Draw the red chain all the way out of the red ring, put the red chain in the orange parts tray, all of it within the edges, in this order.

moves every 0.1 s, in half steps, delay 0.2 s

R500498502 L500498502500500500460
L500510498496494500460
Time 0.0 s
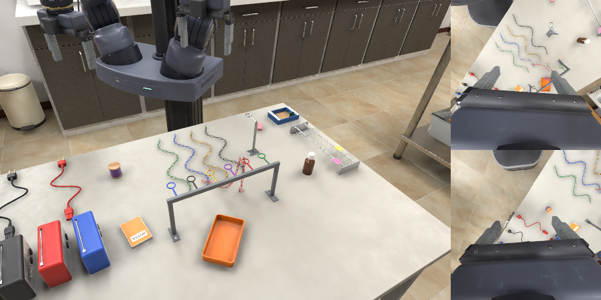C538 R402579443500600500592500460110e381500516 L489566439500600500592500460110e503495515

L503526490490486499460
L506546481484476498500
L509562473480472498460
L512578465478468497460
L513584461476468499462
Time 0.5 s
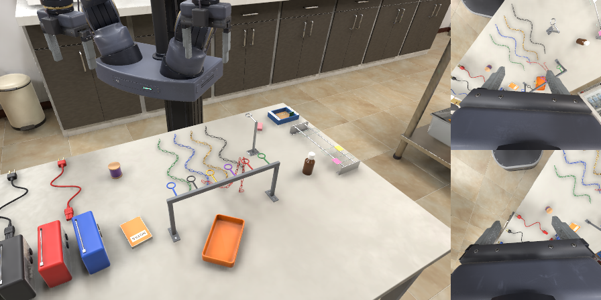C538 R402579443500600500592500460110e381500516 L491573435501600492596496472081e503495515

L515588460476468499500
L515592460476468497500
L517594458476466497500
L519592458476468497500
L519584462478470497500
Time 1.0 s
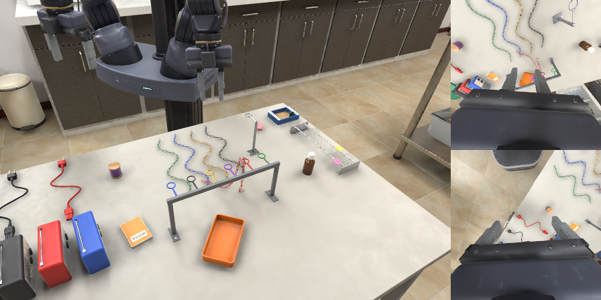C538 R402579443500600500592500460110e381500516 L495599423509596472600492505036e502496501

L516578466480472498500
L514572467480474498500
L514566469482476498500
L513560473484478498500
L515558474484478498500e481538425
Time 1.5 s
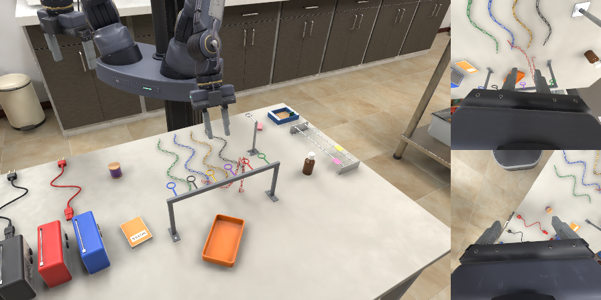C538 R402579443500600500592500460110e381500516 L500620414520590460595493531036e497502479

L518560472480474498500e509552427
L518558470478470499500
L513550473480474500500
L510534481486482500500
L505516493492492499500
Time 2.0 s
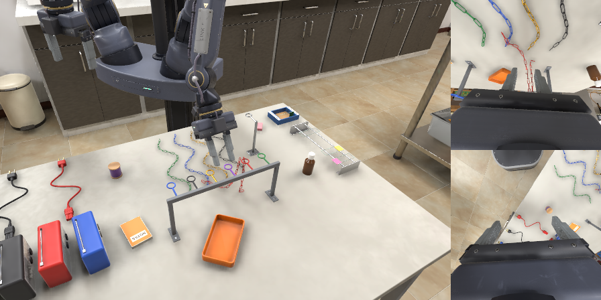C538 R402579443500600500592500460110e381500516 L504634407529583453586498551036e496512464

L502504498496498500500
hold
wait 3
L500496504
hold
L500496504
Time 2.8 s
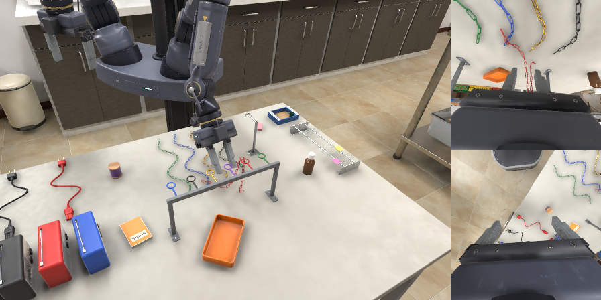C538 R402579443500600500592500460110e381500516 L505638405532581451583500555036e498517458

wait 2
L500500500
L507514493
L512528483
L515534480
L513532479
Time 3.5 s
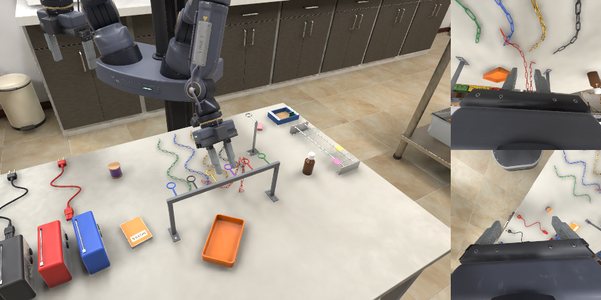C538 R402579443500600500592500460110e381500516 L505639404532581451583500555036e499518458

L510524487
L507516491
hold
L500500500
hold
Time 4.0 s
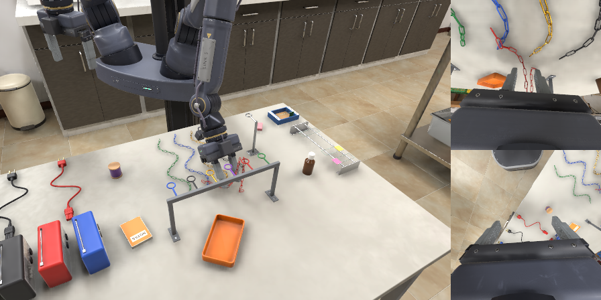C538 R402579443500600500592500460110e381500516 L509647400532581451583500555036e501525452

L500498502500500500464
hold
hold
hold
hold
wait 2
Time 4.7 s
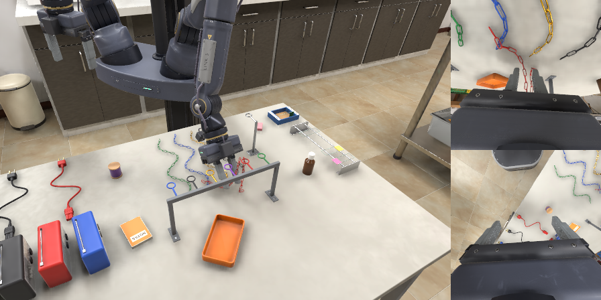C538 R402579443500600500592500460110e381500516 L509647399532581451583500555020e501526452

hold
hold
hold
hold
hold
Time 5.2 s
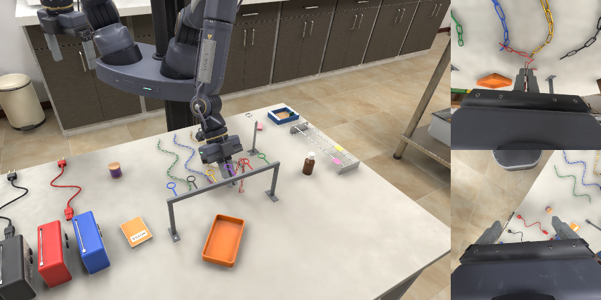C538 R402579443500600500592500460110e381500516 L509647399532581451583500555005e501526452

L495480507
L492462513
L492442517
L494430517e478444546
L496416516
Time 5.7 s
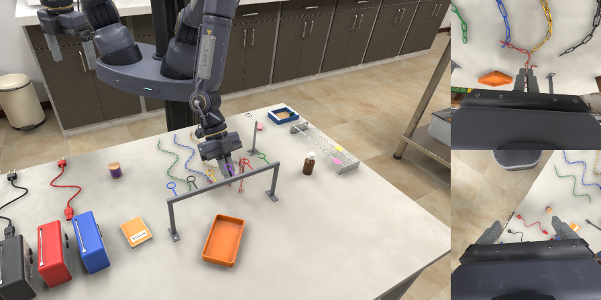C538 R402579443500600500592500460110e381500516 L508643400532581451583500555005e500522454

L500404512
L507404507
L510402503502498500500
L512404501504498502500
L514402498506500503500
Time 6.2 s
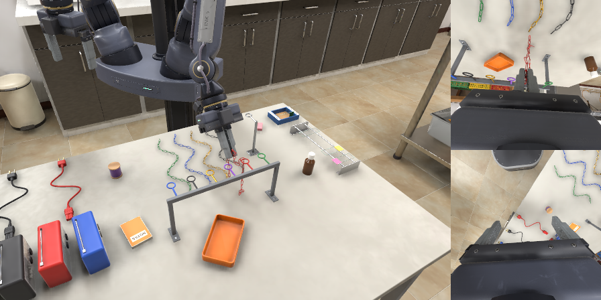C538 R402579443500600500592500460110e381500516 L508622403532581451583500555005e496506471

L515404496506502503500
L513404496508500503500
L510404497507500505500
L510402497507500505500
L510402497505500505500
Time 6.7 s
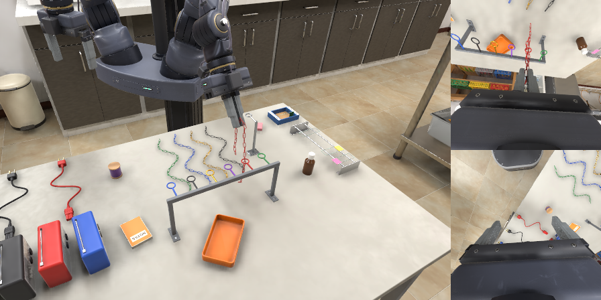C538 R402579443500600500592500460110e381500516 L512594402530584455583500556005e500497492

L508402497504500502500
L501412488504500502500
L495424477
L489440462502500500500
L484454452
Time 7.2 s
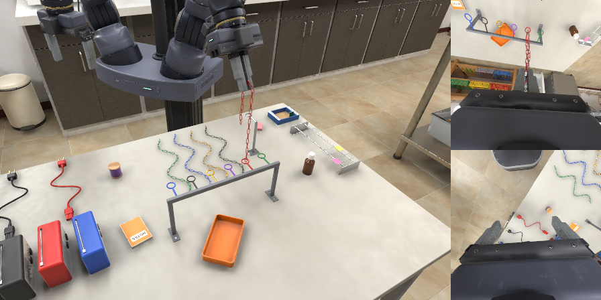C538 R402579443500600500592500460110e381500516 L514570400527587459583500556005e501496498

L479476439
L475494428
L472514420500500500500
L473532424502500502500
L478554435505500505500
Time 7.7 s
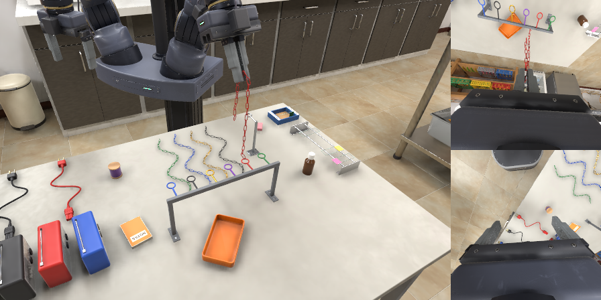C538 R402579443500600500592500460110e381500516 L509563384527588460583500556005e498500482

L482572447507500505500
L485580462507500505500
L489582472507502505500
L494564487505500505500
L498542498503500504500
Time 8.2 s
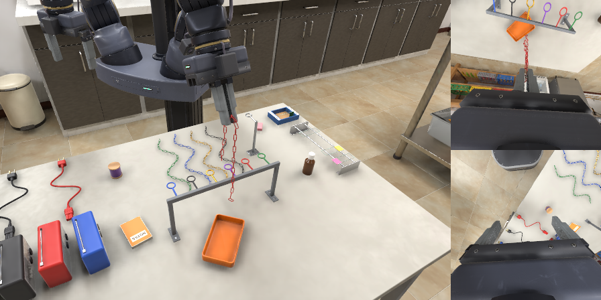C538 R402579443500600500592500460110e381500516 L504581369523591466583499556005e494511464

L500520504
hold
hold
L498496504
hold
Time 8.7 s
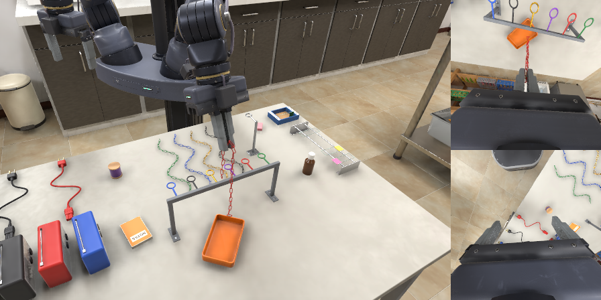C538 R402579443500600500592500460110e381500516 L504589367521593469583500556005e495513461

hold
hold
hold
hold
hold
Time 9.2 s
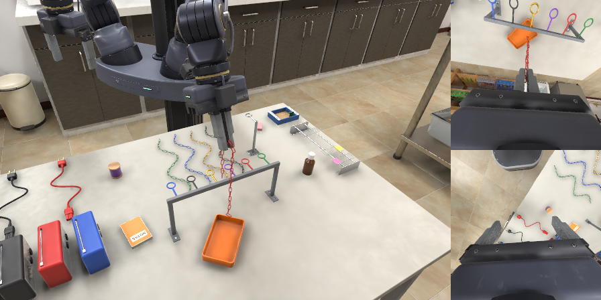C538 R402579443500600500592500460110e381500516 L504589367521593469583500556005e495513462

hold
hold
hold
hold
hold
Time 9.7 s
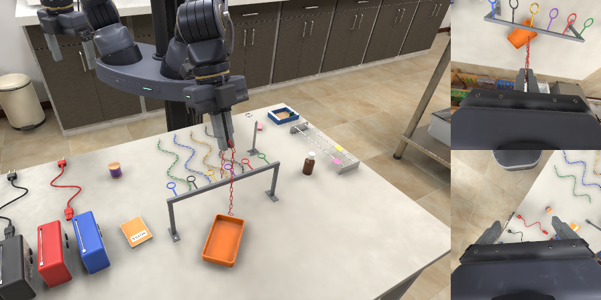C538 R402579443500600500592500460110e381500516 L504589367521593469583500556005e495513462

hold
hold
hold
L500514502502500500500
L500534500504500502500
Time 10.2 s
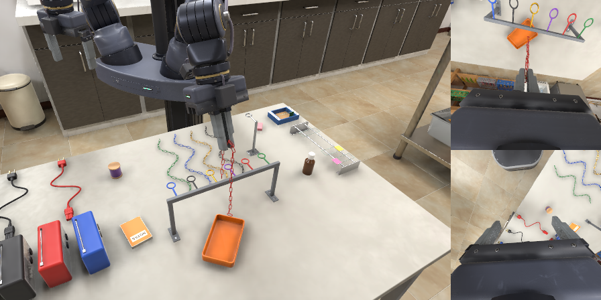C538 R402579443500600500592500460110e381500516 L504589367521593469583500556005e495513462

L500554498506500503500e509526473
L499562496505500505500
L499566492507500505500
L499568490507500505500
L500566486505500505500
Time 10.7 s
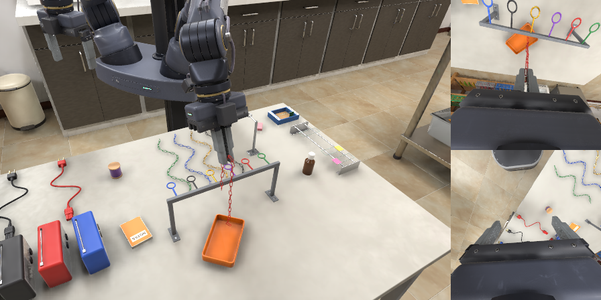C538 R402579443500600500592500460110e381500516 L504601366518594473583500556005e496519455

L500566484505500505500
L500564484505500505500
L500566484507500505500
L498566484507500505500
L498566484505500505500
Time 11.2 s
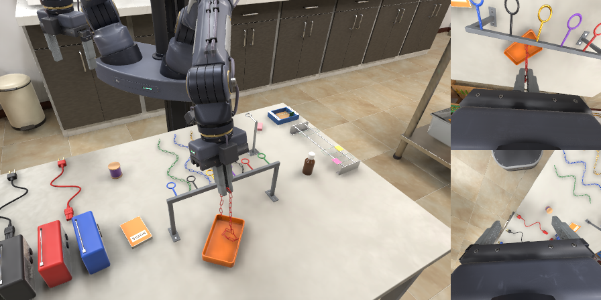C538 R402579443500600500592500460110e381500516 L504619362514597479583500556005e496533445

L498566486505500505500
L497566490505500505500
L497560494504500502500
L499552496
L496540498500500500500
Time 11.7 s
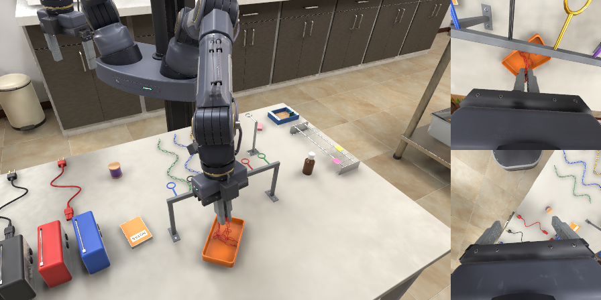C538 R402579443500600500592500460110e381500516 L504635358510598485583500556005e496546439

L498528500
L498514502
hold
hold
hold
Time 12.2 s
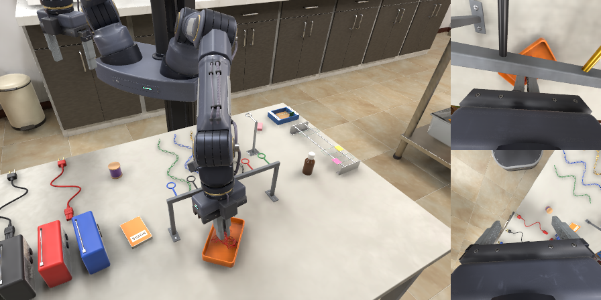C538 R402579443500600500592500460110e381500516 L503646357510599486583500556005e495554436

hold
hold
hold
hold
hold
hold
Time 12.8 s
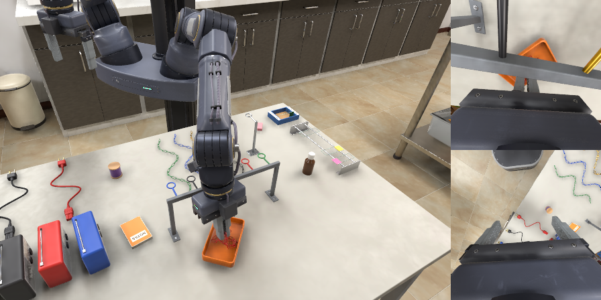C538 R402579443500600500592500460110e381500516 L503646357510598486583500556005e495554436

hold
hold
hold
hold
hold
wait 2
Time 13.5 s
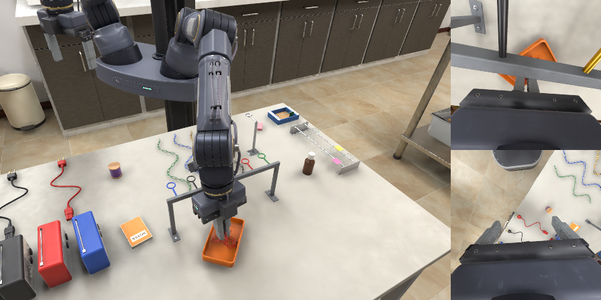C538 R402579443500600500592500460110e381500516 L503646357510598486583500556005e495554436

hold
hold
L500498502500500500521
hold
hold
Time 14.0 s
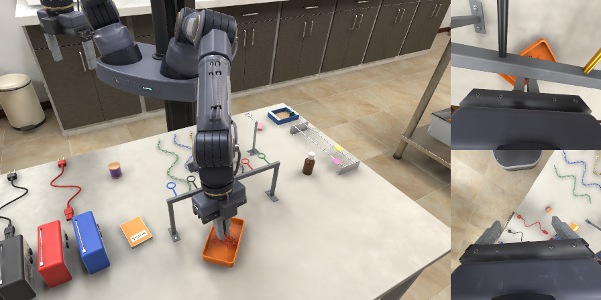C538 R402579443500600500592500460110e381500516 L503646357510598486583500556005e495554436

L500496504
hold
hold
hold
L498482504
